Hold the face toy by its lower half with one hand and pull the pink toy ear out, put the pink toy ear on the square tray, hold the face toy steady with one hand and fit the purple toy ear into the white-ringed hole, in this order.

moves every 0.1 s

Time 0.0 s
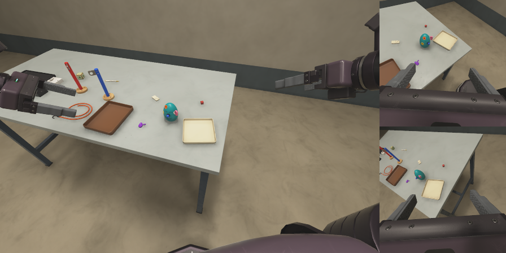C548 R567559343459564565591526532110e625546236 L418570340573559533547491412110e373539240

R500499499500500500460 L500499499
R495502500500500500460
R488506502500500499460
R477512506500500498460
R466519510500499498460
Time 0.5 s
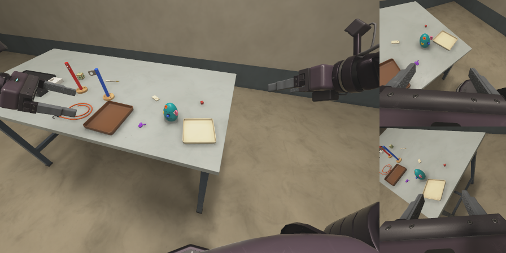C548 R560563345460565565592524532070e625545241 L418570340573559533547491412110e373539240

R459524513499499497473
R456525513499500497500
R455525513500500497500
R455525513500499497500
R455525513500499497500
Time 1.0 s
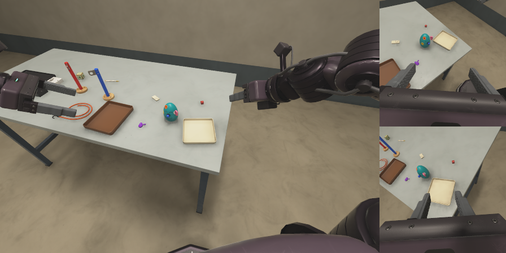C548 R535577353463568563592519533050e624546269 L418570340573559533547491412110e373539240

R456525513500500497500
R456525513500500497500
R455525513500499497500e465517554
R455525513500499497500e461514548
R456524513500500497500
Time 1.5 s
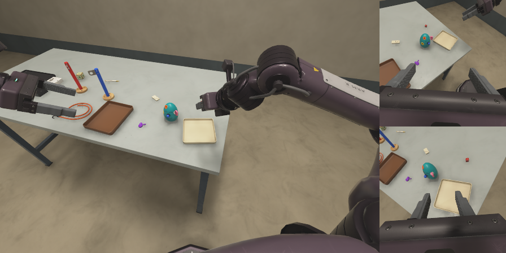C548 R513591361466570562593515534050e607555300 L418570340573559533547491412110e373539239

R456525513499500497500
R456525513499500497500
R456525513500499497500
R456525513500499497500
R457525513500500497500
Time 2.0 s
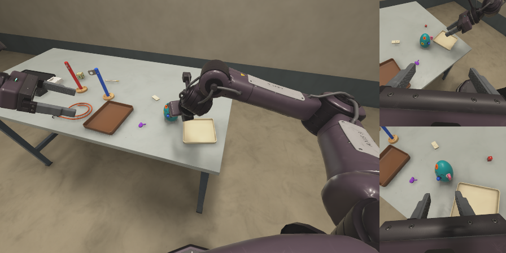C548 R485606369470574561593509535050e582562317 L418570339573559533547491412110e373539239

R457525514500500497500
R456525514500499498500
R456525514499499498500
R457525515499499497500
R458524515500499497500
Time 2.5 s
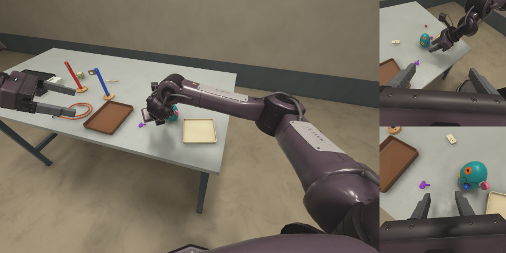C548 R460621377475576559593503536050e556567322 L418570339573559533547491412110e374539239

R458523515500500498500
R459522514500500498500
R467518512
R478512509500499499500
R491505505
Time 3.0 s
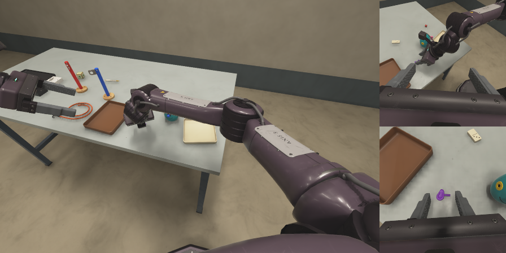C548 R442632383478578559593499536050e532568319 L419570339573559533547491412110e374539239

R498500503
R502499501
hold
hold
hold
hold
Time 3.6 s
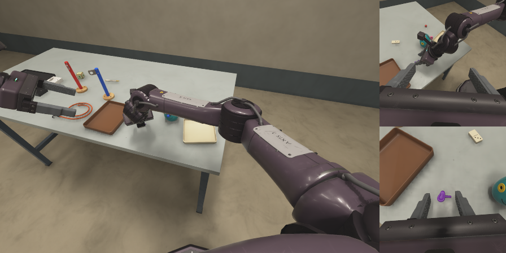C548 R441632384477578559593500537050e530568319 L419570339573559533547491412110e374539239

R503498499
hold
hold
hold
R501502500
R500506501
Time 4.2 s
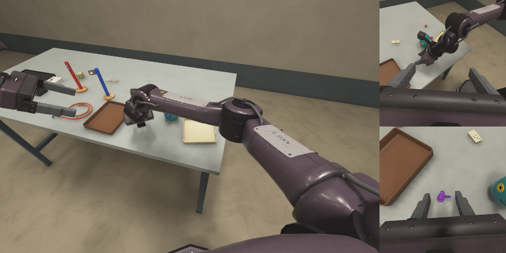C548 R442632384477578559593500537050e531568319 L418570339573559533547491412110e374539239

R500511503
R499514504
R499514503
R500512501
R501508499501499501500
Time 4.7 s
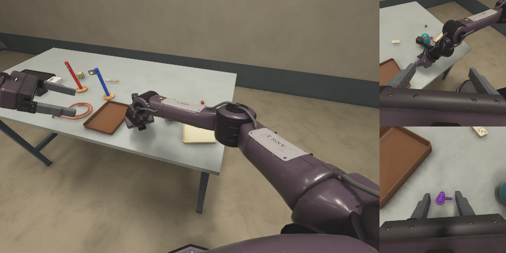C548 R441640386477578559593500536050e528571317 L419570339573559533547491412110e374539239

R502504499
R502500499500500500500
hold
R501499499
R501499499500500500476
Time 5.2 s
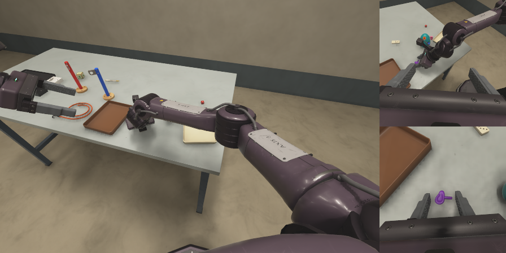C548 R441641386477577559593500537050e528571317 L419570339573559533547491412110e374539239

hold
hold
hold
hold
hold
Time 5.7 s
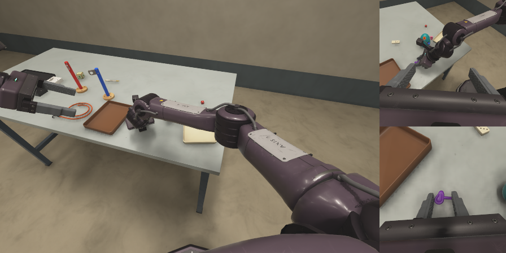C548 R440641386477577559593500537036e528571317 L419570339573559533547491412110e374539239

hold
hold
R503496498500499500500
R505492497500497500500
R508491495500492501500
R511493492500487501500
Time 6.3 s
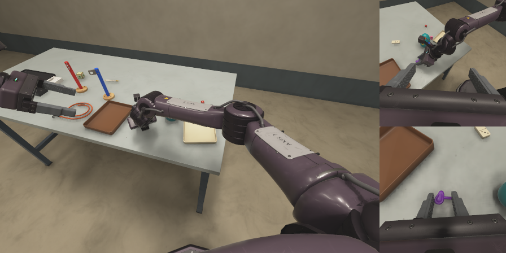C548 R442639385473577557590500543036e533570319 L419570339573559533547491412110e374539239

R513496489500484500500
R514499488500483500500
R515500487500482500500
R515499487500482500500
R515499487500482500500
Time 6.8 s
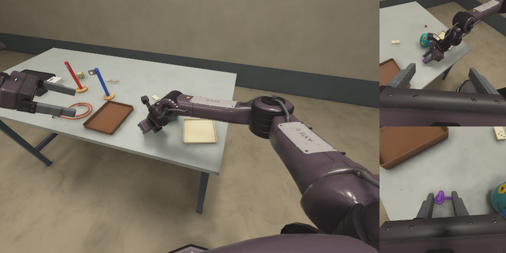C548 R450638378455577544569499572035e551568322 L418570339573559533547491412110e374539239

R516499487500482500500
R516499487499482500500
R516499487499482501500
R517500488500482501500
R518500490500482500500
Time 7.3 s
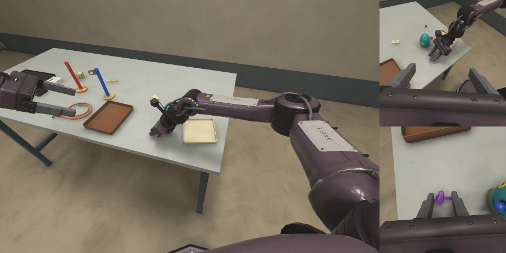C548 R458638371442577526541500591035e564566322 L418570339573559533547491412110e373539239

R519499491500482500500
R519499492500482500500
R520499492500482500500
R520499492499482500500
R520499491499482500500
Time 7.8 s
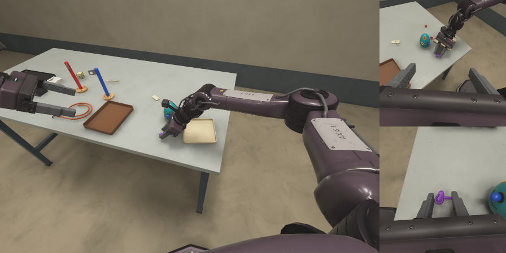C548 R469638367436577504507500600035e571562321 L418570339573559533547491412110e373539239

R519499491500482500500
R519500492500483500500
R518501493500485500500
R514503494500489500500
R509505496500493500500
